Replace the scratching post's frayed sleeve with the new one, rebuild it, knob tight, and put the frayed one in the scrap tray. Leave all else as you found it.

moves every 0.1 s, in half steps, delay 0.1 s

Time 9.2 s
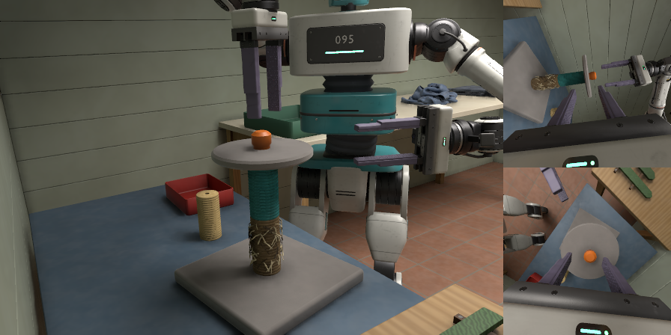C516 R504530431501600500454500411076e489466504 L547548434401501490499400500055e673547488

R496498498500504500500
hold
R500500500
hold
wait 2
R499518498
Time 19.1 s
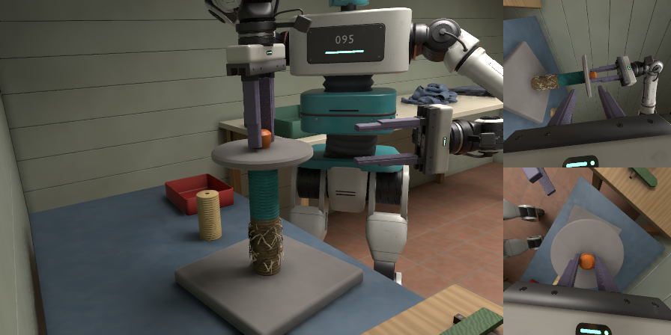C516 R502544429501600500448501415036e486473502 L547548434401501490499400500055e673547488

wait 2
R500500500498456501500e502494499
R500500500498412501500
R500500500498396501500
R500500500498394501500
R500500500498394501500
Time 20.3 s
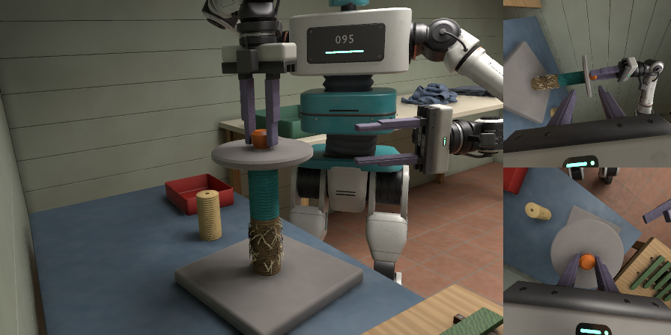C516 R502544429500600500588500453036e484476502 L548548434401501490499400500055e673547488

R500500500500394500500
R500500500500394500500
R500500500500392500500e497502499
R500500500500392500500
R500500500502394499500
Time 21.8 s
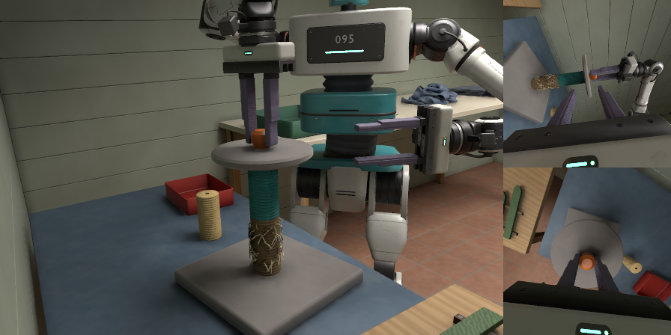C516 R502544429500600500418500557036e481483501 L547548434401501490499400500055e673547488

R500500500500400500514
R500500500500438500500
hold
hold
R500500500500500500500
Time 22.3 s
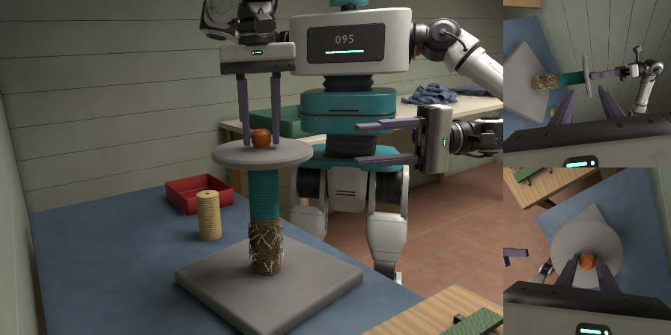C516 R502544429500600500400500503050e481483501 L547548434401501490499400500055e673547488

hold
R500500500500506500500
R500500500500544500500
R500500500500586500500
R500500500500604500500
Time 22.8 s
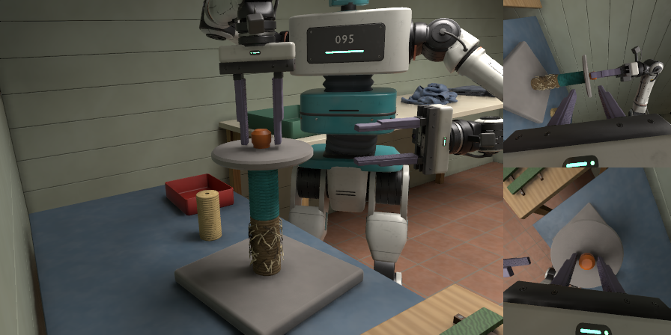C516 R502544429500600500401500517050e481483501 L547548434401501490499400500055e673547488

R500500500500606500500
R500500500500606500500
R500500500500606500500
R500498500500606500500
R500498500500606500500e506488501
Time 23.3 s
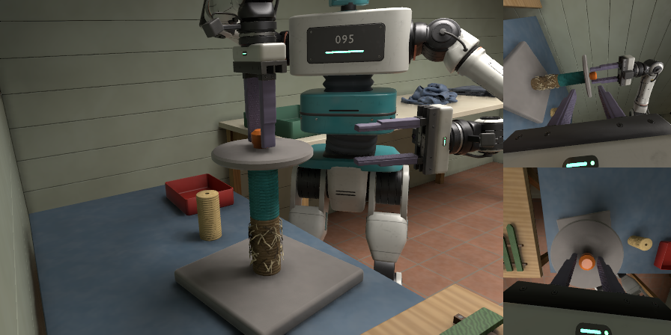C516 R502544429500600500460500592050e481482501 L547548434401501490499400500055e673547488

R500500500500606500500
R500500500500606500500
R500500500500606500500
R500500500500606500500
R500500500500606500500
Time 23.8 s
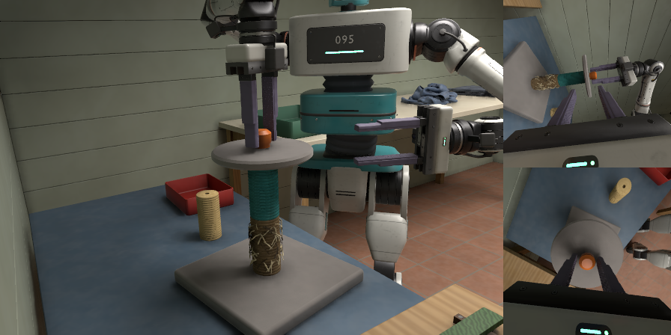C516 R502544429500600500556500583050e482480501 L547548434401501490499400500055e673547488

R500500500500606500500
R500500500500606500500e505486504
R500500500498604501500
R500500500498604501500
R500500500500606500500
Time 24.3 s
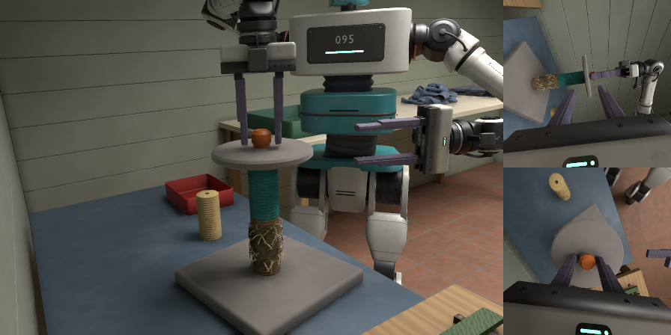C516 R502544429500600500600500497050e483477502 L547548434401501490499400500055e673547488

R500500500500606500500
R500500500500606500500
R500500500500606500500
R500500500500606500500
R500500500500606500500
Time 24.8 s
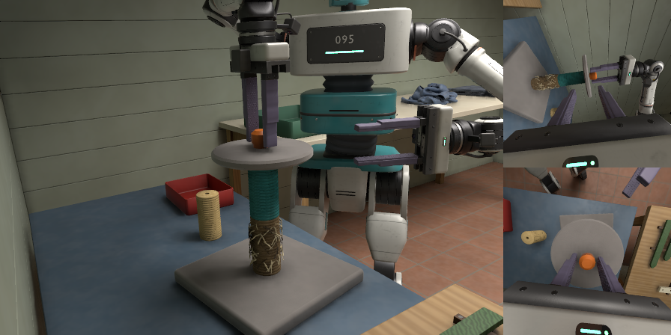C516 R502544429500600500542500409050e484475502 L547548434401501490499400500055e673547488

R500500500500606500500
R500500500500606500500e510486501
R500500500500598500500
R500500500500562500500
R500500500
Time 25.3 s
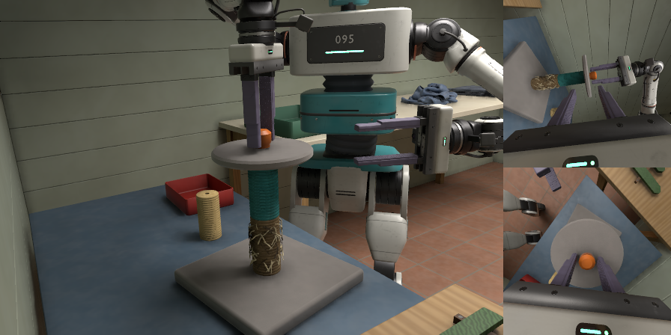C516 R502544429500600500451500413050e486472502 L548548434401501490499400500055e673547488

hold
R500500500500500500474
hold
R500500500
hold
hold
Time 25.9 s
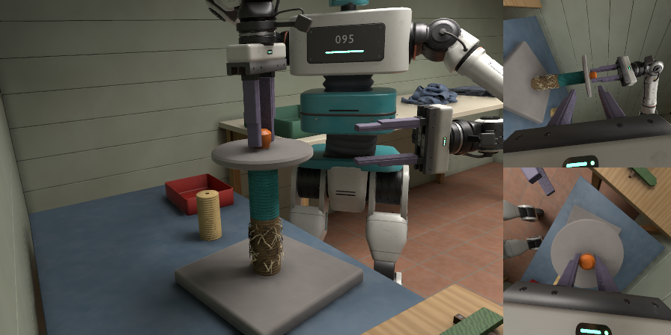C516 R502544429500600500447500415036e486472502 L547548434401501490499400500055e673547488

hold
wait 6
R499502498500454500500
R499500498500410500500
R499500498500396500500
R499500498500394500500
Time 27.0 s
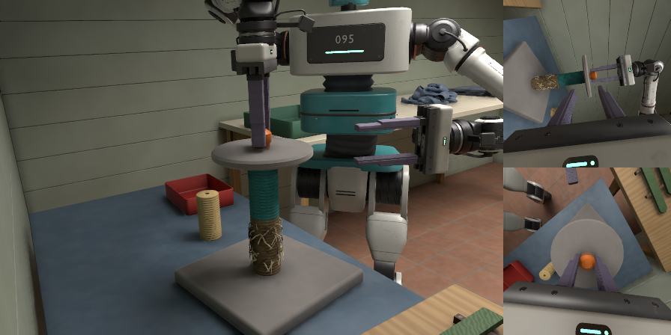C516 R502544429500600500488500401036e486473502 L547548434401501490499400500055e673547488

R499500498500394500500
R499500498500394500500
R499500498500394500500
R499500498500394500500
R499500498500394500500
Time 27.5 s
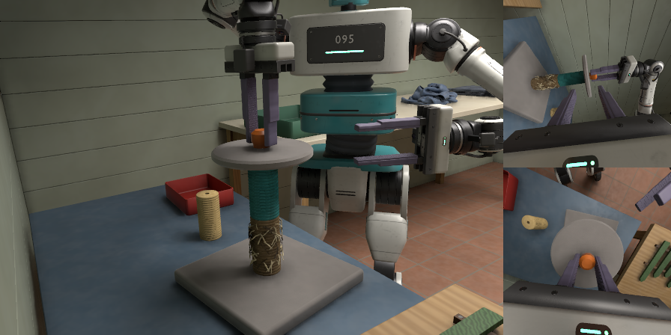C516 R502544429500600500571500429036e484476502 L547548434401501490499400500055e673547488

R499500498500394500500e500502500
R499500498500394500500
R499500498500394500500
R499500498500394500500
R499500498500394500500
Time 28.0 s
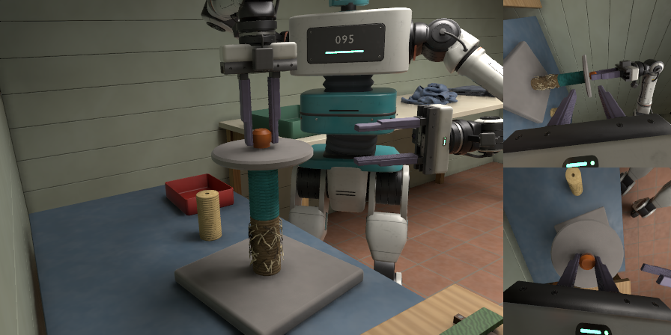C516 R502544429500600500598500522036e483478502 L548548434401501490499400500055e673547488

R499500498500394500500
R499500498500394500500
R499500498500394500500
R499500498500394500500
R499500498500394500500
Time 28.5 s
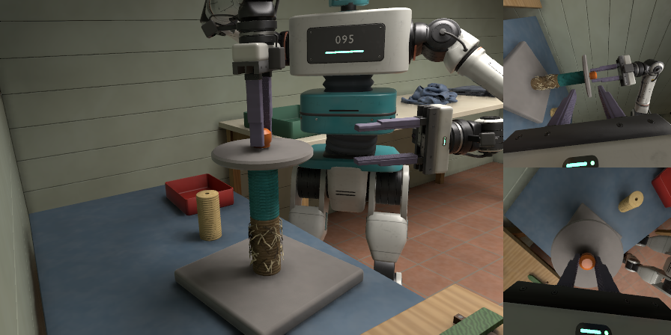C516 R502543429500600500524500597036e482480501 L548548434401501490499400500055e673547488

R499500498500394500500
R499500498500392500500
R499500498500392500500e500500500
R499500498500394500500
R499500498500394500500
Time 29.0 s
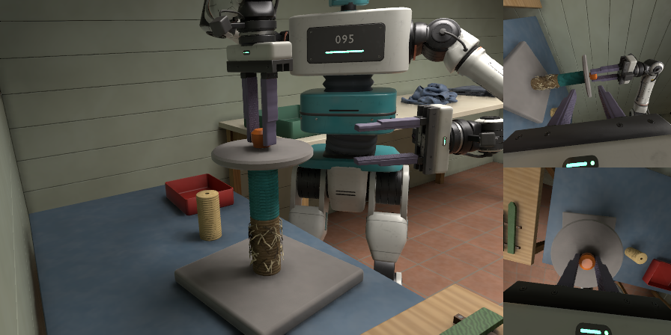C516 R502543429500600500430500572036e481482501 L548548434401501490499400500055e673547488

R499500498500394500500
R499500498500402500514
R499500498500438500500
hold
hold
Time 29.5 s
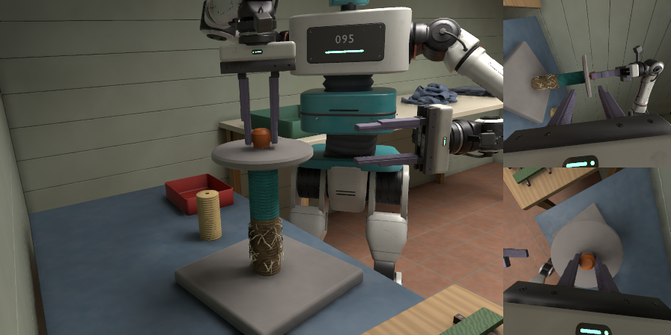C516 R502543429500600500400500502036e481483501 L548548434401501490499400500055e673547488

hold
hold
R501500502500508500500
R500502500500544500500
R500500500500584500500
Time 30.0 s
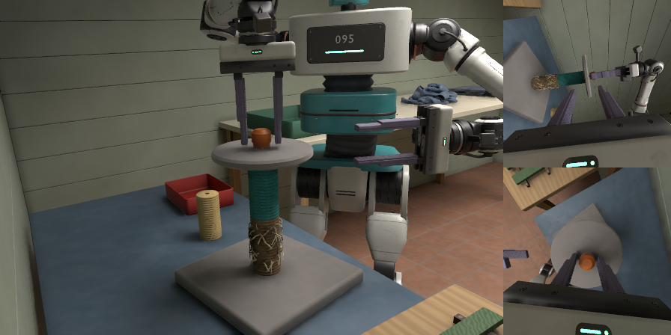C516 R502543429500600500400500505050e481483501 L547548434401501490499400500055e673547488

R502500499500602500500
R500500500500606500500
R500500500500606500500e502488503
R500500500500606500500
R500500500500606500500
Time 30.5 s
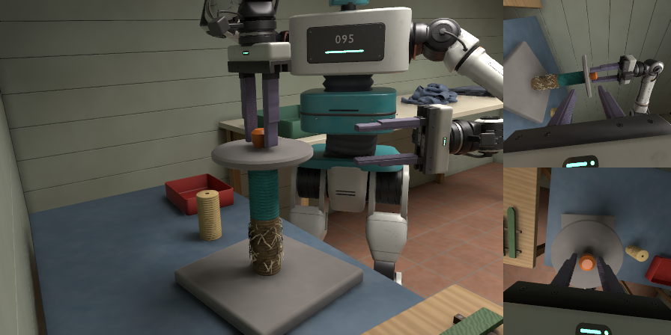C516 R502543429500600500451500587050e482482501 L547548434401501490499400500055e673547488

R500500500500606500500
R500500500500606500500
R500500500500606500500
R500500500500606500500
R500500500500606500500
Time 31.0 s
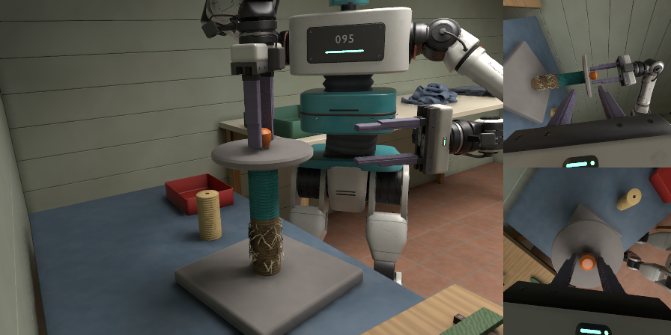C516 R502544429500600500547500588050e482480501 L547548434401501490499400500055e673547488

R500500500500606500500
R500498500498606501500e502486503
R500498500498606501500
R500500500500606500500
R500502500500606500500
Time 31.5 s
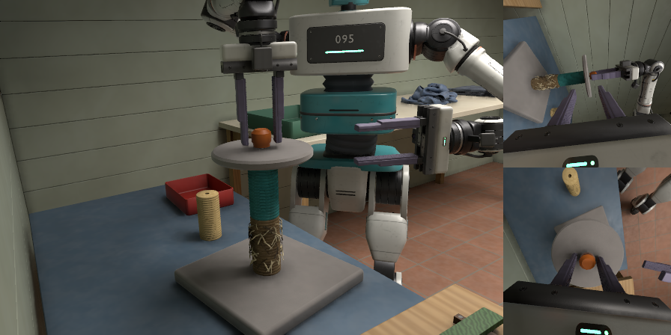C516 R502543429500600500600500507050e483478501 L548548434401501490499400500055e673547488

R500500500500606500500
R501500502500606500500
R500500500500606500500e508486505
R500500500500606500500
R500498500500606500500
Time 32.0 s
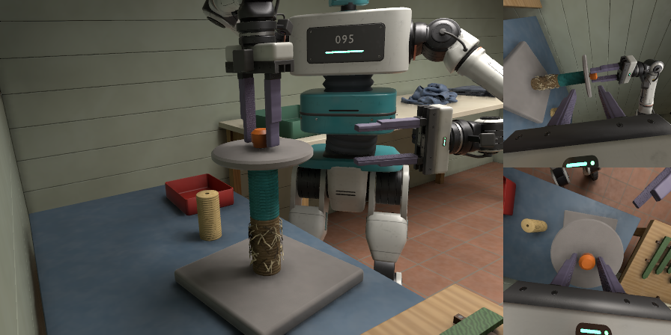C516 R502544429500600500559500419050e484476502 L547548434401501490499400500055e673547488

R500500500500606500500
R500500500500606500500
R500500500500606500500
R500500500500598500500
R500500500500560500500
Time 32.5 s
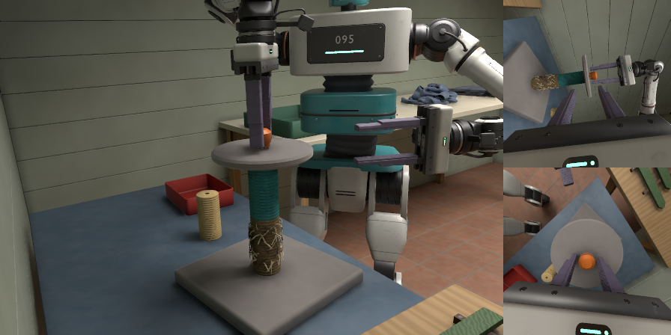C516 R502543429500600500464500407050e486473502 L547548434401501490499400500055e673547488

R500500500500522500500
hold
R500500500500498500474
hold
hold
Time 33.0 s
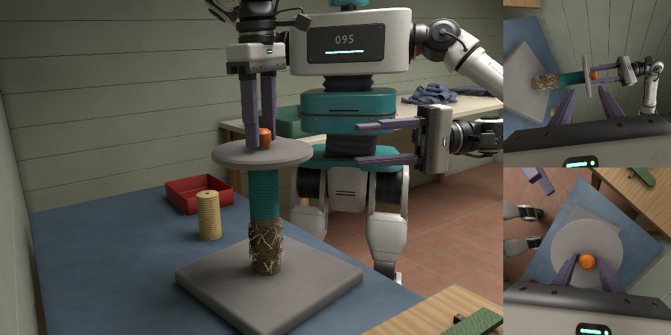C516 R502543429500600500448500415050e486473502 L547548434401501490499400500055e673547488

hold
hold
hold
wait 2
R499500498500456500500
R499500498500412500500
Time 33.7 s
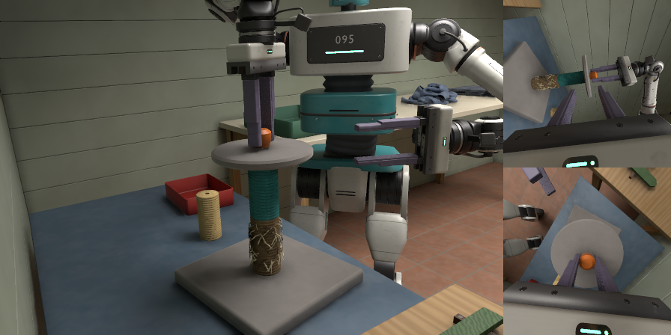C516 R502543429500600500448500415036e486473502 L548548434401501490499400500055e673547488

R499500498500396500500
R499500498500394500500
R499500498500392500500
R499500498500392500500
R499500498500394500500e498502501
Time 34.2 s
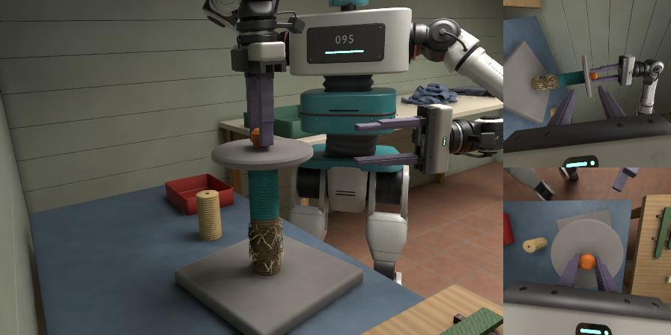C516 R502543429500600500547500412036e484475502 L547548434401501490499400500055e673547488

R499500498500394500500
R499500498500394500500
R499500498500394500500
R499500498500394500500
R499500498500392500500
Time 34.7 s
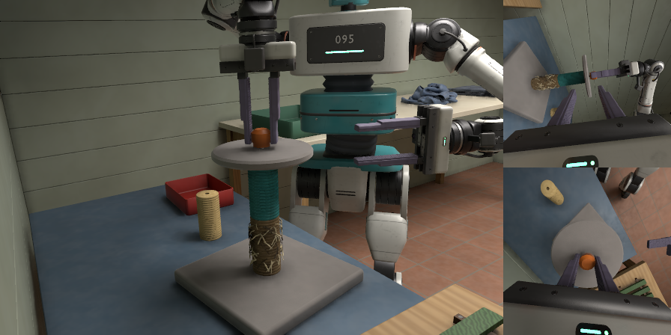C516 R502543429500600500600500492036e484477502 L548548434401501490499400500055e673547488

R499500498500392500500
R499500498500394500500
R499500498500394500500
R499500498500394500500
R499500498500394500500
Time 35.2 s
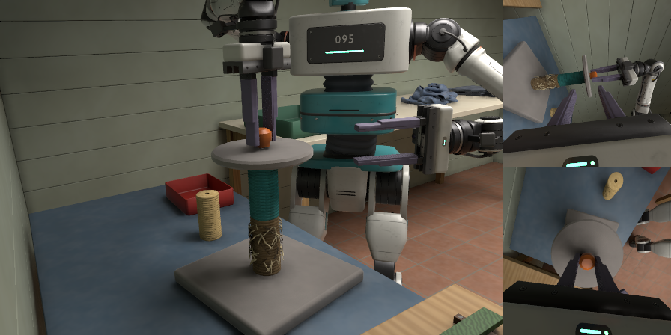C516 R502543429500600500560500580036e482480501 L547548434401501490499400500055e673547488

R499500498500394500500
R499500498500394500500
R499500498500394500500e500500500
R499500498500394500500
R499500498500394500500
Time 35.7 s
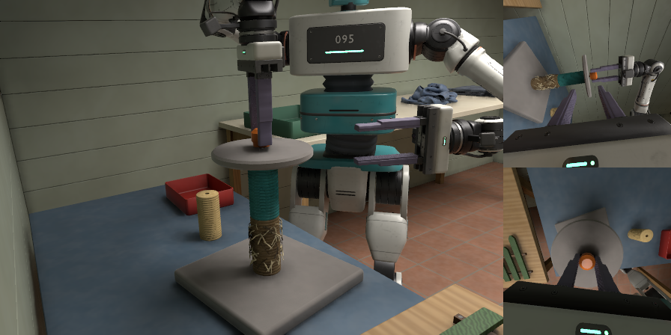C516 R502543429500600500464500593036e482481501 L548548434401501490499400500055e673547488

R499500498500394500500
R499500498500394500500
R499500498500394500500
R499500498500400500500
R499500498500438500500
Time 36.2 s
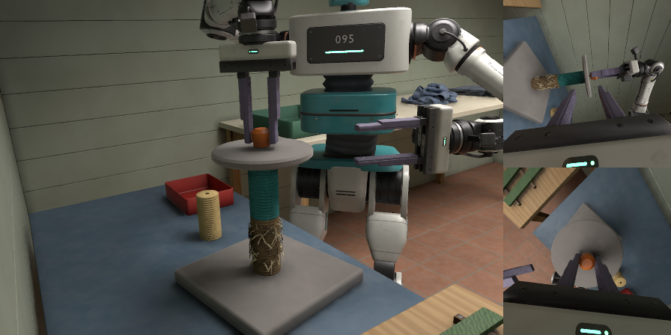C516 R502543429500600500405500530036e481483501 L548548434401501490499400500055e673547488

R499500498500478500500
hold
hold
R499500498500502500514
hold
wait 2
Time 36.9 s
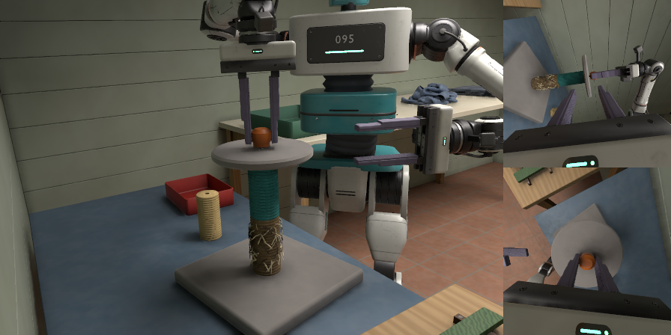C516 R502543429500600500400500502036e481483501 L548548434401501490499400500055e673547488

R500500500
hold
R501500502500508500500
R500500500500544500500
R500500500500584500500
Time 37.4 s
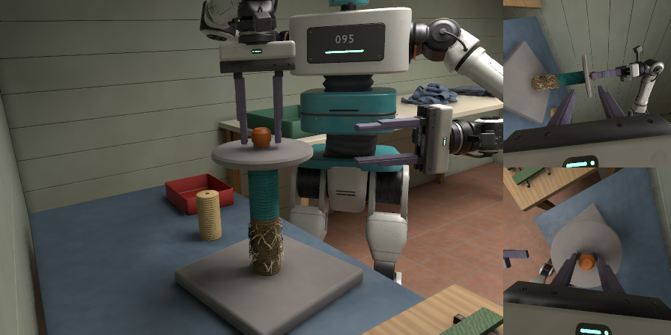C516 R502543429500600500400500509050e481483501 L547548434401501490499400500055e673547488

R502500499500602500500
R500500500500606500500e504488502
R500500500500606500500
R500500500500606500500
R500500500500606500500
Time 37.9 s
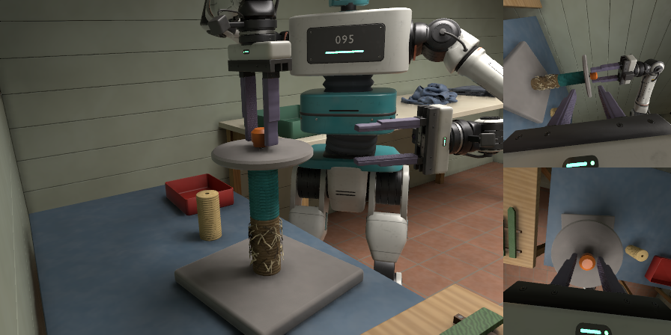C516 R502543429500600500451500587050e482481501 L547548434401501490499400500055e673547488

R500500500500606500500
R500500500500606500500
R500500500500606500500
R500500500500606500500
R500500500500606500500
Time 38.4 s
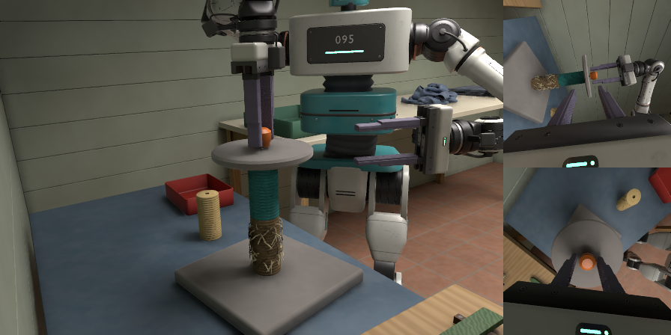C516 R502543429500600501547500588050e483480501 L547548434401501490499400500055e673547488

R500500500498606501500e500486504
R500500500498606501500
R500498500499606498500
R500500500500606500500
R500500500500606500500
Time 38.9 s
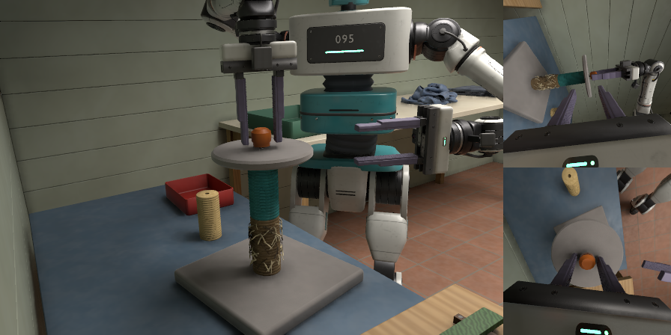C516 R502543429500600500600500507050e483478501 L548548434401501490499400500055e673547488

R500500500500606500500
R500500500500606500500
R500500500500606500500
R500500500500606500500e508486502
R500500500500606500500
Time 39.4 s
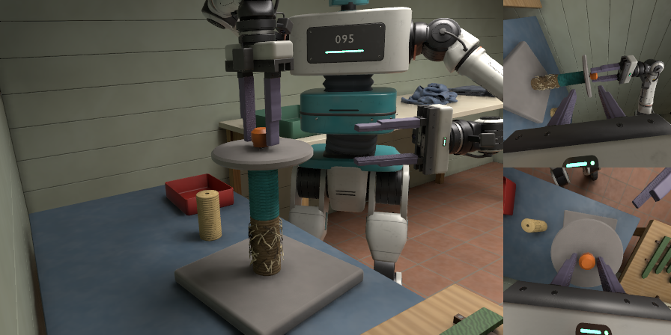C516 R502543429500600500559500419050e484476502 L547548434401501490499400500055e673547488

R500498500500606500500
R500500500500606500500
R500500500500606500500
R500500500500598500500
R501500502500560500500
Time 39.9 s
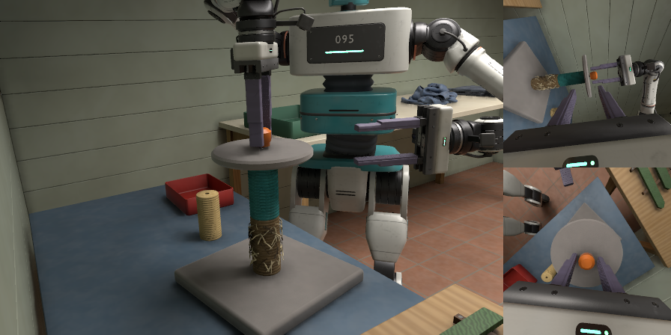C516 R502543429500600500473500404050e486473502 L547548434401501490499400500055e673547488

R500500500500522500500
hold
R500502500502498499474
hold
R500500500500500500500
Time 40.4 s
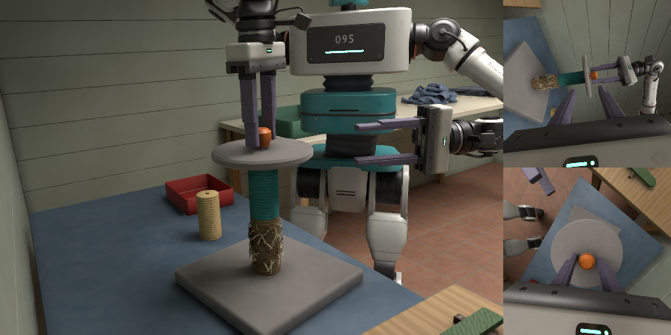C516 R502543429500600500448500415050e486473502 L547548434401501490499400500055e673547488

hold
hold
hold
R499500498498492501500
R499498498498456501500
R499498498498416501500
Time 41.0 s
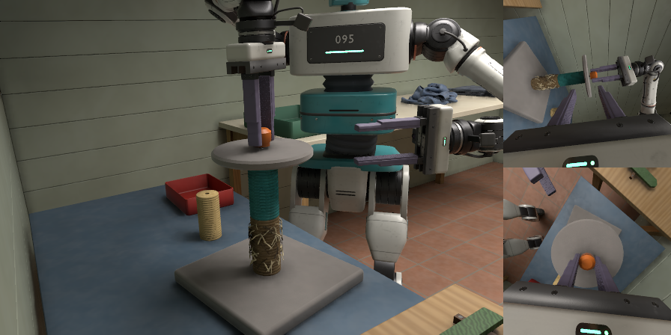C516 R502543429500600500450501414036e486473502 L548548434401501490499400500055e673547488

R499498498498398501500
R499498498498394501500
R499498498500394500500
R499498498500394500500
R499496498497394499500e494500502
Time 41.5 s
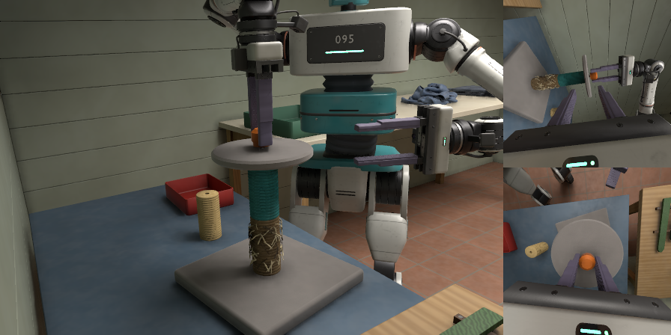C516 R502543429500600501537501407036e485476502 L547548434401501490499400500055e673547488

R499496498499394498500
R499496498499394498500
R499496498499394498500
R499496498499394498500
R499496498499394498500
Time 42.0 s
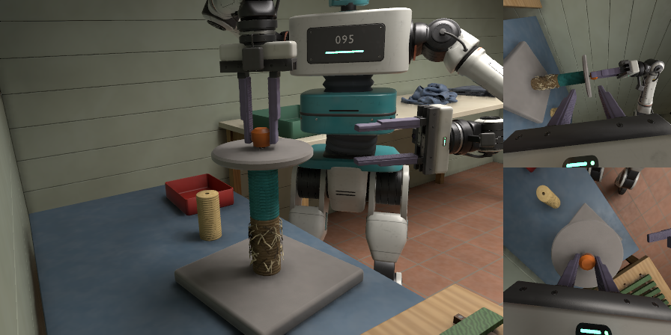C516 R502543429500600500598501482036e484477501 L547548434401501490499400500055e673547488

R499494498499394498500
R499494498499394498500
R499494498500394500500
R499494498500394500500
R499494498502394499500e503500501
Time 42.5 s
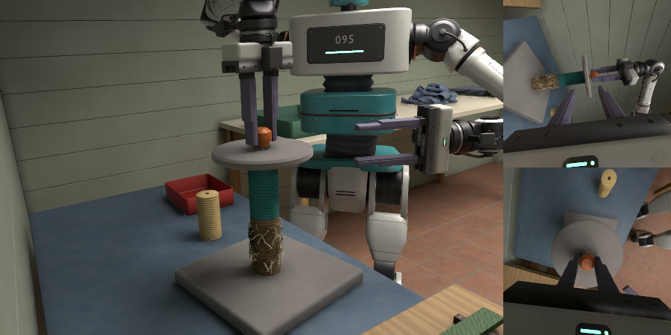C516 R502543429499600500575501566036e482480501 L547548434401501490499400500055e673547488

R499494498502394499500
R499494498500392500500
R499492498500394500500
R500492500500394500500
R499492498500394500500
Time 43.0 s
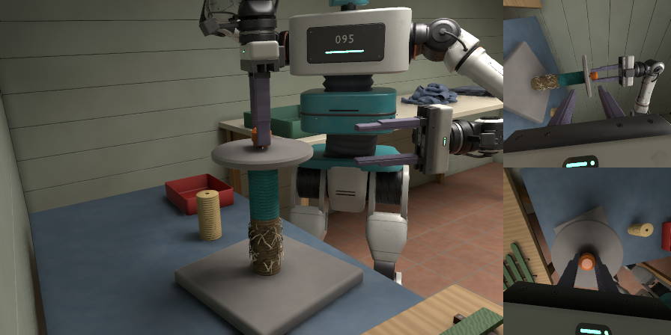C516 R502543429500600500474500597036e481481501 L547548434401501490499400500055e673547488

R499492498500394500500
R500498500501394502500
R500500500501394502500
R500500500500400500500
R500500500500438500500
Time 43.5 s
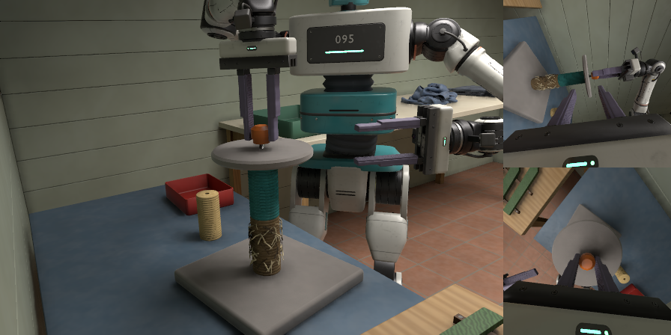C516 R502542429500600500405500530036e482483501 L547548434401501490499400500055e673547488

hold
R500500500500496500500
hold
hold
R501480502500502500500
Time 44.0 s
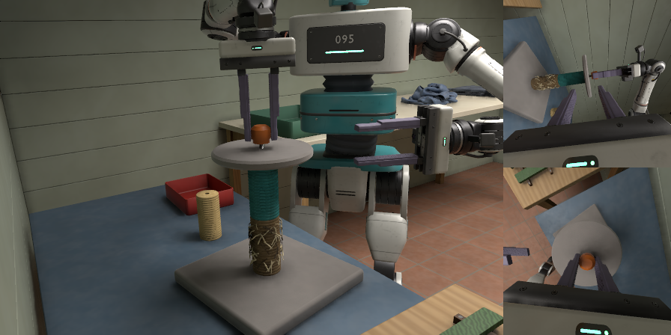C516 R502542429500600500400500502036e481483501 L547548434401501490499400500055e673547488

R500462507
R500462526500506500500
R498474549500510500500e454474532
R495488574500516500500e431474551
R495498596502520499500 L497500499
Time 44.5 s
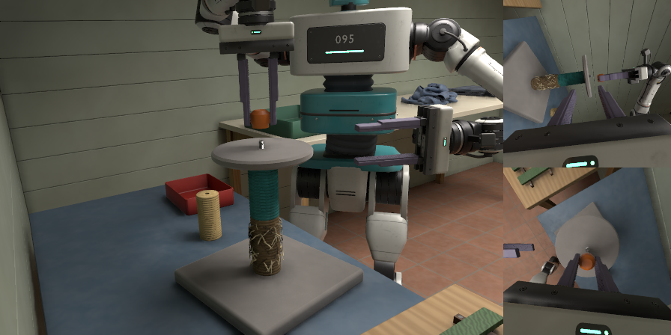C516 R502535434500600499400500506036e476478505 L548548434401501490499400500055e673547488

R496510605502524499500 L483500499
R495524603502526499500 L465500497
R496546593503526498500 L444500493
R495566581503526498500 L428500491
R497582566502524499500e462526536 L421500489500498500500
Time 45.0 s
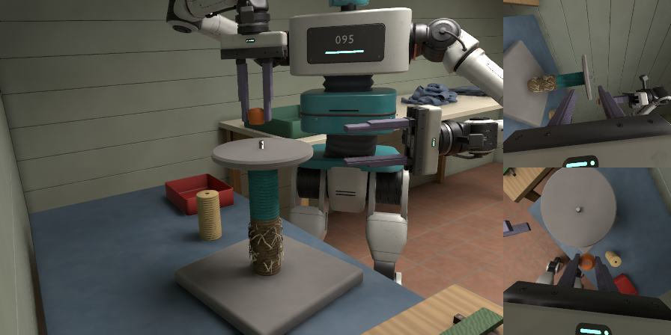C516 R500540461500600499404500528036e456477522 L540548433401500490500400500055e668549484

R498592556502524499500e471528528 L421500491
R499594550502524499500 L428500491
R498594549502522499500 L438500492500500500500
R497594547500522500500 L456500495
R499594546500522500500 L472500497
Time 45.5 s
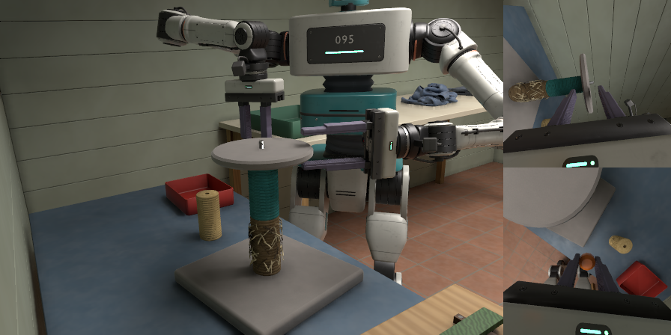C516 R500564477500600500413500549036e447486530 L520548431401500490500400500055e652551475

R500594548500522500500 L487500499
R497594547500522500500e486536516
R496594543500520500500e490538511
R498592534500516500500e495544503
R501592523500510500500e502542496
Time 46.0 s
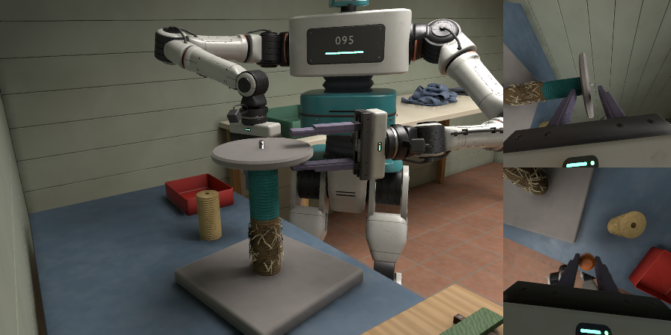C516 R499588488500600500424500565036e444498533 L516548430401500489500400500055e649551474

R500588512500506500500
R499574503
R500560500 L500500500500500500478
R500540500 L500500500
R500524500
